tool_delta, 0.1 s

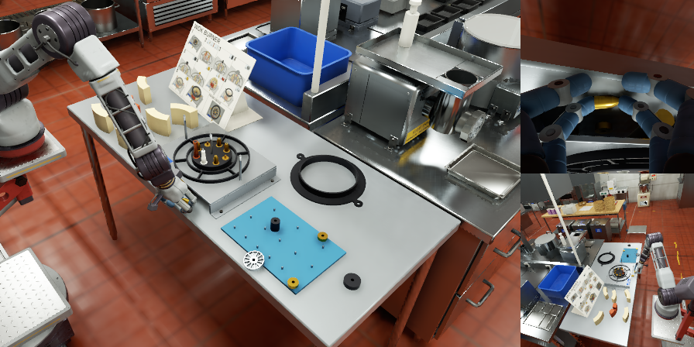R -216 1002 1022, 19 93 33, -85 -2 53, 27, tips 18 -21 131, 18 21 130, -18 19 148, -18 -20 148. Base. Camera 1012, 2 65 76, 100 -3 0

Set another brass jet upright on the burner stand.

R500500500500500500499t500500500i500501500m500490498r500509498 B500500500
